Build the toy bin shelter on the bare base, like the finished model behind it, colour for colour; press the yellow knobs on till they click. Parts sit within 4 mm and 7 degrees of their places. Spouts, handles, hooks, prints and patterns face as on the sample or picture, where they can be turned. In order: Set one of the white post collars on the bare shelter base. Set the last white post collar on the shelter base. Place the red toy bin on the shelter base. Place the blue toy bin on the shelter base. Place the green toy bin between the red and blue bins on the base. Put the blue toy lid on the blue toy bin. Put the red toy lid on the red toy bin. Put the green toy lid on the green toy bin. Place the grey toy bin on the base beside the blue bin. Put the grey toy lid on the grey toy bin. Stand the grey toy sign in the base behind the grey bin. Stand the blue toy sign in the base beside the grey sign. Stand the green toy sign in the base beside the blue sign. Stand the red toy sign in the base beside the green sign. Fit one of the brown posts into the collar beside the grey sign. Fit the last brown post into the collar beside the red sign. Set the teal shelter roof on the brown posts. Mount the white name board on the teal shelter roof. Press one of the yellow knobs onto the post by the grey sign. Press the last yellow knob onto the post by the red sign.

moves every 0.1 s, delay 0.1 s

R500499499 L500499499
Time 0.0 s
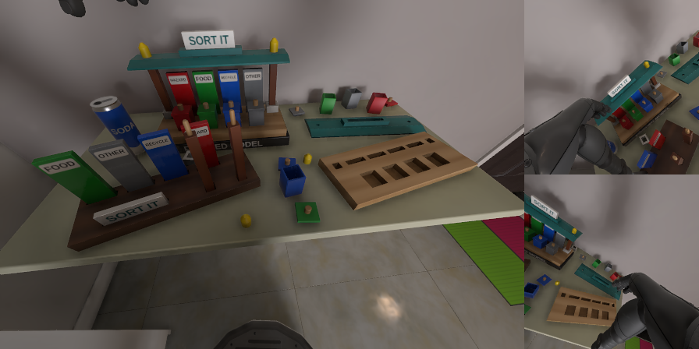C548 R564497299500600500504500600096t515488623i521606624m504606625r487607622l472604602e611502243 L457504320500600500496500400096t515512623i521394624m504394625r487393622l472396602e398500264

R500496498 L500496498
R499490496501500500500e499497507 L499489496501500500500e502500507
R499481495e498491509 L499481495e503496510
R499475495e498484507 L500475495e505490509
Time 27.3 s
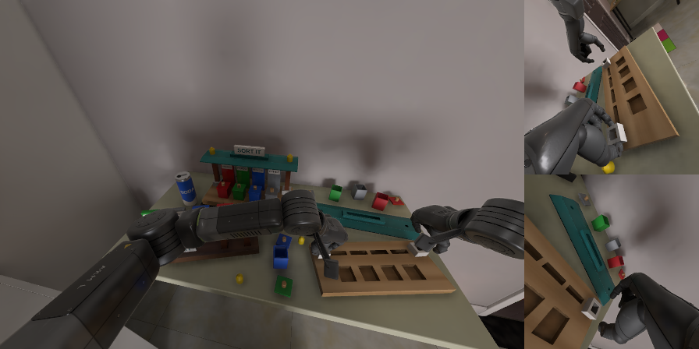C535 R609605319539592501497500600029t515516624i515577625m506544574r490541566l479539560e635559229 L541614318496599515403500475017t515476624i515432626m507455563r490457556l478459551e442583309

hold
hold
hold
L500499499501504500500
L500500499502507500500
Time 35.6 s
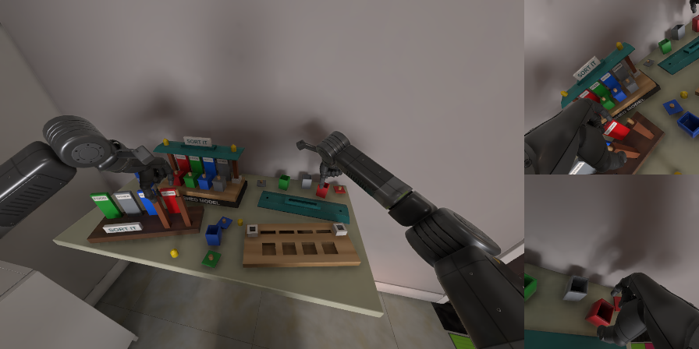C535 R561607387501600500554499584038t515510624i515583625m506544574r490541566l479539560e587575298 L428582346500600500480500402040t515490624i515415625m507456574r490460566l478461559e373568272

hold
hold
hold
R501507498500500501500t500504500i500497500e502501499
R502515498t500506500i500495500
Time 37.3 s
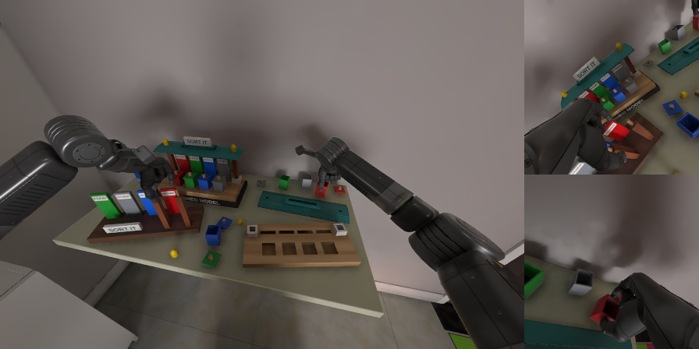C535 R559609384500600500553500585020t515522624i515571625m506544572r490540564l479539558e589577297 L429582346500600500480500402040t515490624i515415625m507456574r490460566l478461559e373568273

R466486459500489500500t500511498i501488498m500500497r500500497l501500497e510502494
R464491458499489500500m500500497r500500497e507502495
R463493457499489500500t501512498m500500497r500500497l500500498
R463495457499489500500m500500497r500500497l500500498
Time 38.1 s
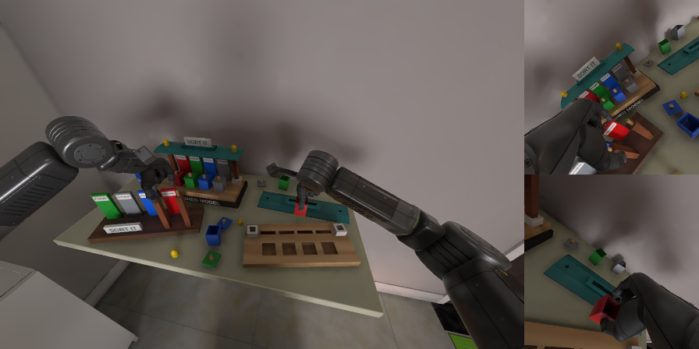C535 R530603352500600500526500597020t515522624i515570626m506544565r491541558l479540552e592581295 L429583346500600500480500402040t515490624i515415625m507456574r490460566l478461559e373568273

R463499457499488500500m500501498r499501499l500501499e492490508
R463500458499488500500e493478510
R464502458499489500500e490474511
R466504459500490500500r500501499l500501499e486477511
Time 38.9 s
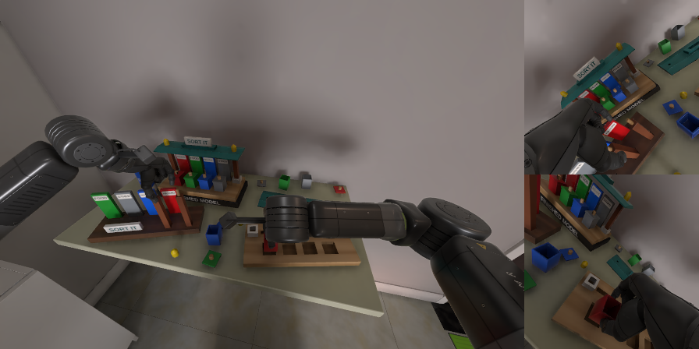C535 R504607323500600500500500600021t515522624i515570626m506545563r490542556l478542550e583571301 L429582346500600500480500402040t515490624i515415625m507456574r490460566l478461559e373568273

R501499499500500500500
hold
hold
R500500500
R501501500502499501500
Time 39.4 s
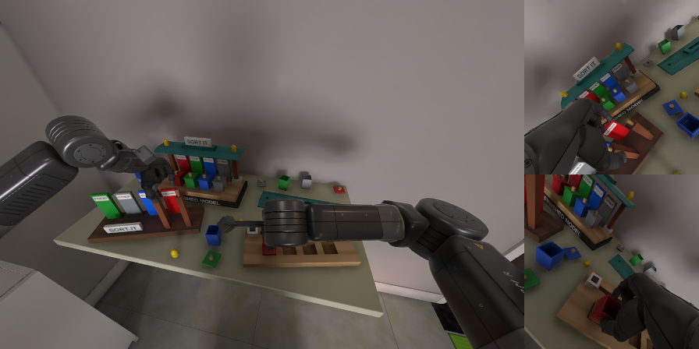C535 R504607323500600500500500600021t515522624i515570626m506545563r490542556l478542550e583571302 L429583347500600500480500402040t515490624i515415625m507456574r490460566l478461559e373568273

R501503500
R502504499
R501505500
R501505499
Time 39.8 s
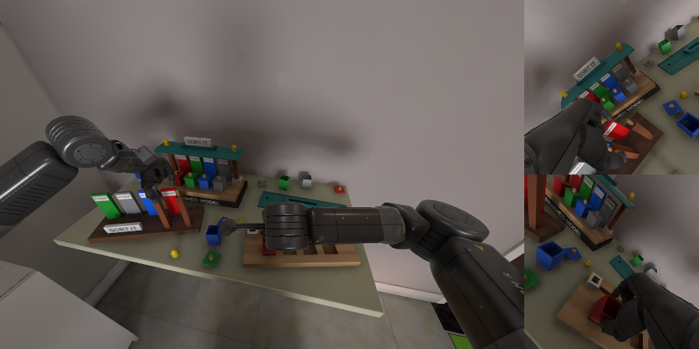C535 R504609323499600501499499600021t515522624i515570626m506545563r490542556l478542550e583572301 L429583347500600500480500402040t515490624i515415625m507456574r490460566l478461559e373568273

R501505499
R501498499
R501495500
hold
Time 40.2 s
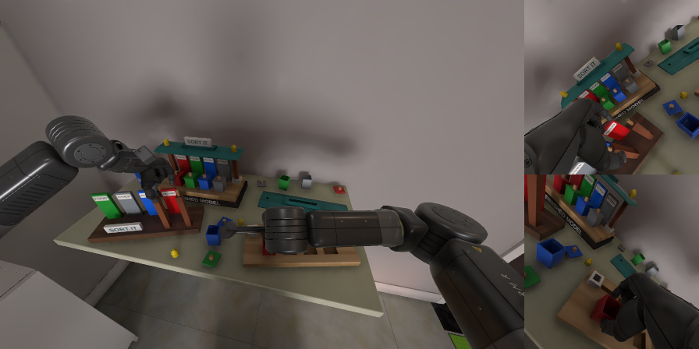C535 R504610323499600501499499600021t515522624i515570626m506545563r490542556l478542550e583573301 L429583347500600500480500402040t515490624i515415625m507456574r490460566l478461559e373568273

hold
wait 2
R501497499t500512498r500501500
R501495499
R501495499
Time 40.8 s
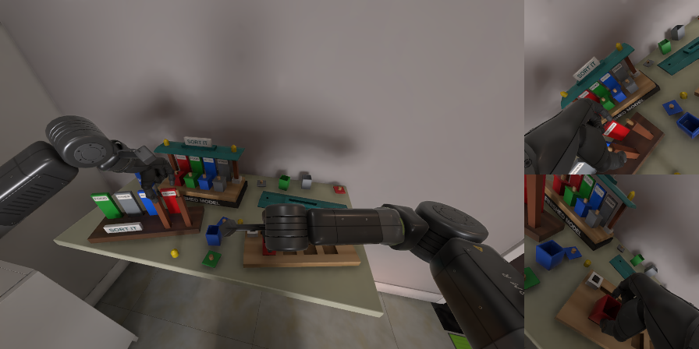C535 R504609323499600501499499600021t515522624i515570626m506545563r490543556l478542550e583572301 L429583347500600500480500402040t515490624i515415625m507456574r490460566l478461559e373568273

hold
R501498499
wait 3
R501500499500501501500
R502501499
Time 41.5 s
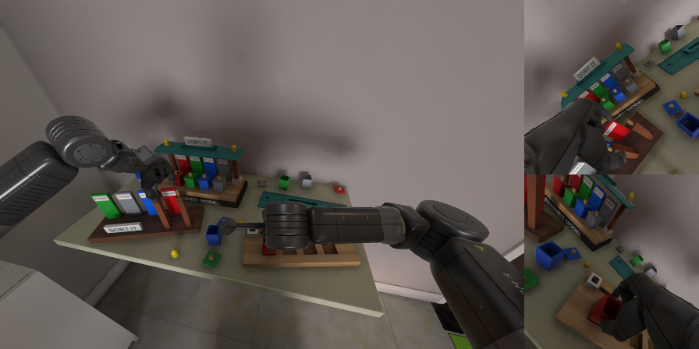C535 R504608323499600501499499600021t514522624i515570626m506545563r490543556l478542550e583572301 L429583347500600500480500402040t515490624i515415625m507456574r490460566l478461559e373568273

R502503499
R501504499
R501505499
R501505499
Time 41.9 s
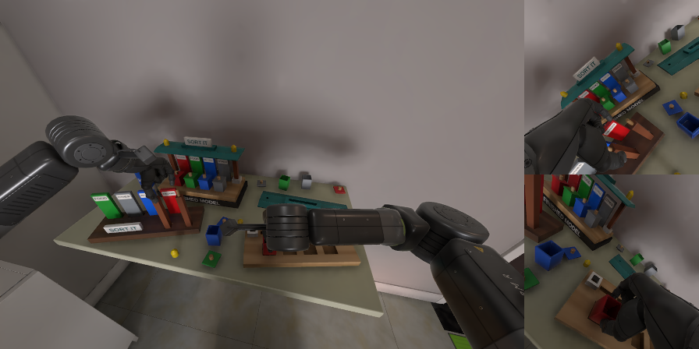C535 R504610323498600501500499600021t514522624i515570626m506545563r490543556l478542550e584574301 L429583347500600500480500402040t515490624i515415625m507456574r490460566l478461559e373568273

R501505499
R501504499
R501504499
R501503499
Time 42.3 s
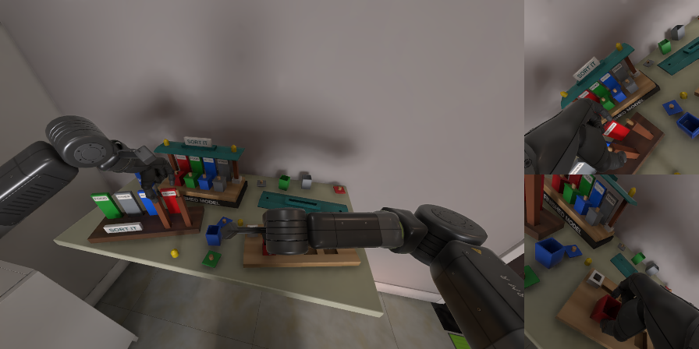C535 R504612323498600501500499600021t514522624i515570626m506545563r490543556l478542550e584575300 L429583347500600500480500402040t515490624i515415625m507456574r490460566l478461559e373568273

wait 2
Rt500506499i501494499
R501499499t500499500i500499500
Ri500501500
Rt500499500i500502500
R501499499t500498500i500502500
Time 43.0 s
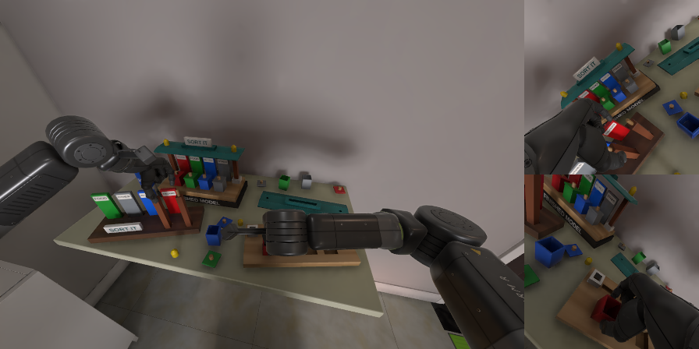C535 R504613323498600501500499600024t514520625i515572626m506545563r490543556l478542550e584575300 L429583347500600500480500402040t515490624i515415625m507456574r490460566l478461559e373568273

R501497499t500497500i500503500
R501487499t500492500i500508500m500499504r500498503l500499503
R498477500t500491500i500511500m500499506r500497504
R486473502t501494500i500508500m500500506r500498506l501498506
R472475506500501500500m500500506l501499503e469475514
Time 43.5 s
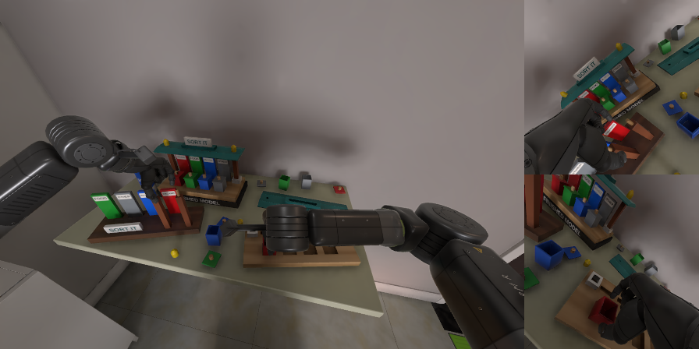C535 R504608323498600501500499600034t514513625i515580626m506544566r490541559l478541553e583573301 L429583347500600500480500402040t515490624i515415625m507456574r490460566l478461559e373568273

R458481509m500500505e458468515
R452488511500502499500m500500504r500500502l500500502e453465513
R450495511r500500502e449476508
R450500511500502500500r500500502e448489505
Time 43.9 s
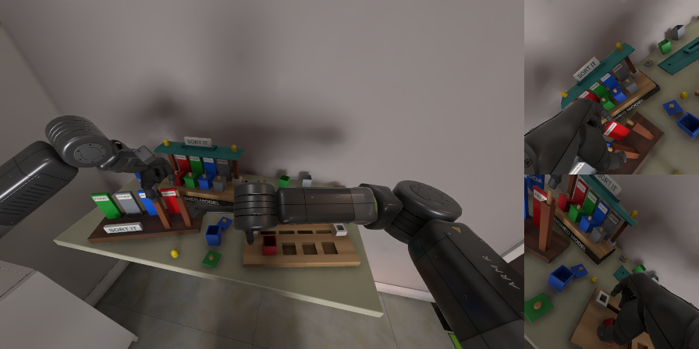C535 R489601327499600501501499600038t515510625i515583626m506544573r490540563l479540556e568562306 L429583347500600500480500402040t515490624i515415625m507456574r490460566l478461559e373568273

R451504511500502500500r500500502l500500502e449496501
R454509510e451492498
R463513508501501500500e461493496
R476515505e474501497
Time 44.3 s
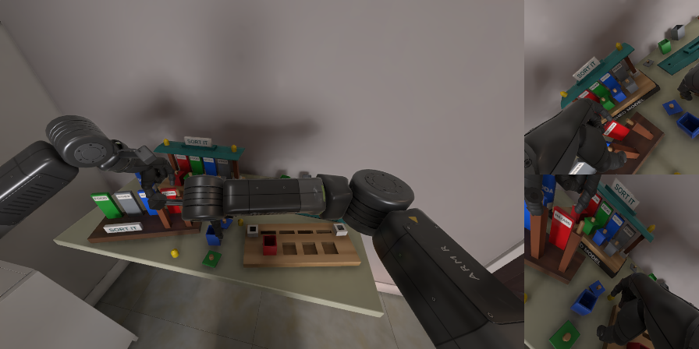C535 R467603333500600500504500600039t515510625i515583626m506544574r490540566l478540559e544557307 L429583347500600500480500402040t515490624i515415625m507456574r490460566l478461559e373568273

R488511502
hold
R501499500
hold
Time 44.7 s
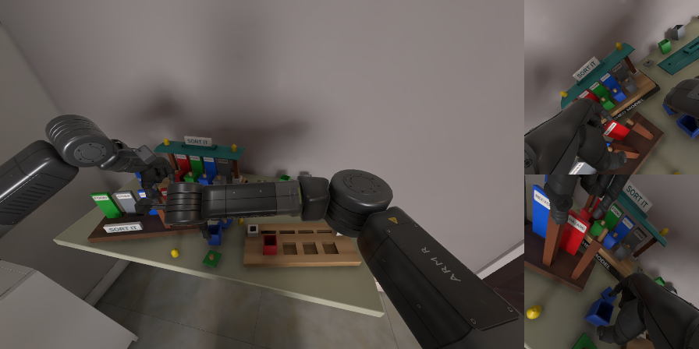C535 R462607334500600501504499600039t515510625i515583626m506544574r490540566l478540559e541558307 L429582346500600500480500402040t515490624i515415625m507456574r490460566l478461559e374567273

hold
R501507499t500504500i500497500
R501515499
R502519499499501500500t500504500i500496500
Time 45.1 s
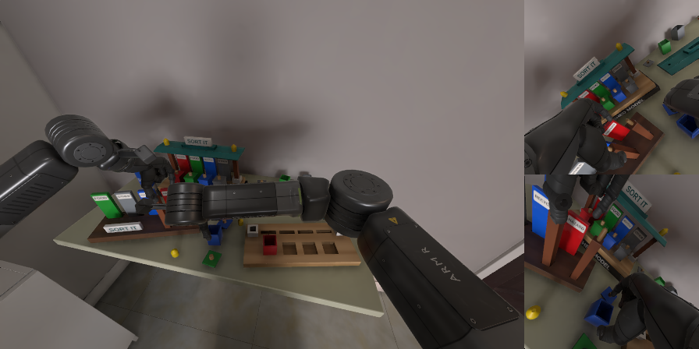C535 R462609334500600501504499600036t515512625i515582626m506544574r490540566l478540559e541559307 L429582346500600500480500402040t515490624i515415625m507456574r490460566l478461559e373567273

R501515499t500504500i500495500
R501508499500500500500i500495500
Rt499504500i500494500
Rt500504500i500493500
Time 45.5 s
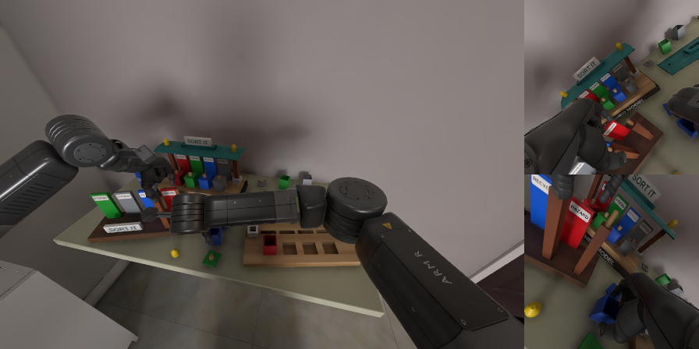C535 R462614334500600500505500600029t515516625i515576626m506544574r490540566l478540559e541562307 L429582346500600500480500402040t515490624i515415625m507456574r490460566l478461559e373567273

R501499499t500504500i500493500
Rt500505500i500493500
R502497499t500501500
R507488498t500504499i501494498
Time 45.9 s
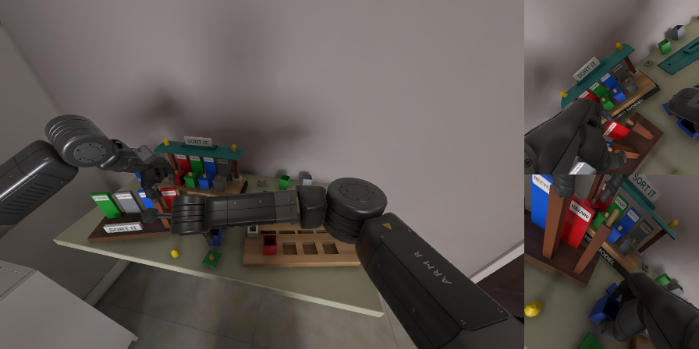C535 R462614334500600500505500600023t515520625i515570626m506544574r490540566l478540559e541562307 L429582346500600500480500402040t515490624i515415625m507456574r490460566l478461559e373567273

R516478497t501509498i502490497m500500498r500500498l501500498
R531474495t501513497i502488497m500500497r500500497e529484503
R544474493500499500500i501489498m500500497r500500497l501500497e542484503
R551475492t501513498m500500497r500500497e549485501
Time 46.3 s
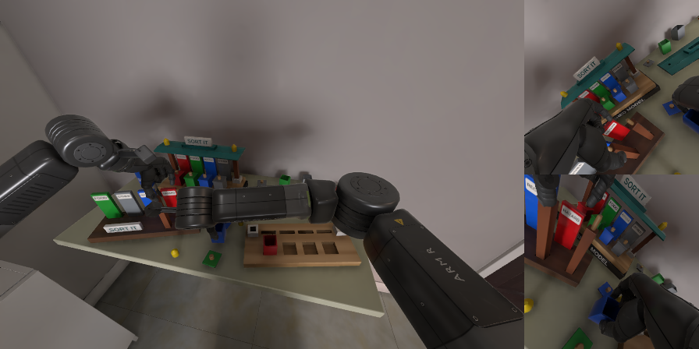C535 R471607333500600500505500600021t515520624i516569625m506544571r490540563l479540557e552557308 L429583347500600500480500402040t515490624i515415625m507456574r490460566l478461559e374568273

R553476492500499500500t501512498i501488497m500500497r500500497l500500498e550488498
R553477492500499500500m500500497r500500497l500500498e551489494
R553481491e552492491
R555488491499499500500m500500497r500501497l500501498e554497487
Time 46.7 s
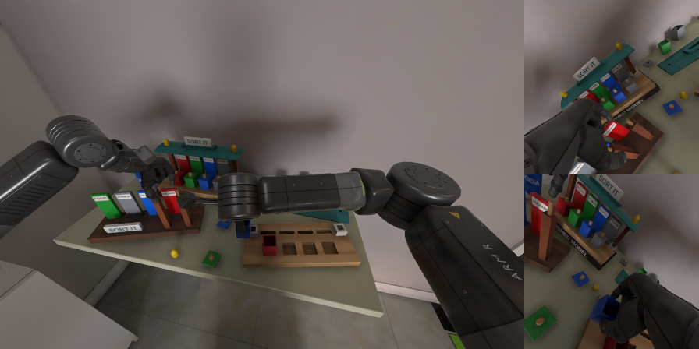C535 R491598330499600501503499600021t515520624i515569626m506544568r490540560l479540555e573553305 L429583347500600500480500402040t515490624i515415625m507456574r490460566l478461559e373568273

R556496491499498499500e555502483
R557503492m500500497r500501498l500501498e555504478
R555509491500499500500e554507473
R554516491500499500500m500501498r499501498l500501498e552512469
